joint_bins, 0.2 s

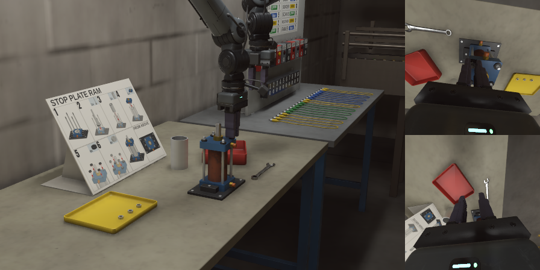R joints 52 67 -86 121 -69 -28 48, 304 -312 255, 0 0 -100, -100 0 0, 30. L joints 79 -11 -137 94 -46 -14 -170, 273 -32 166, 0 0 -100, 8 100 0, 12. Torso joints 712. Base. Camera -311 1336 564, 43 -86 -26, -89 -45 1

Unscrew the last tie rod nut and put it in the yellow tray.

128 128 128 128 128 128 128 81 128 128 128 128 128 128 127 22 128 128 128 128
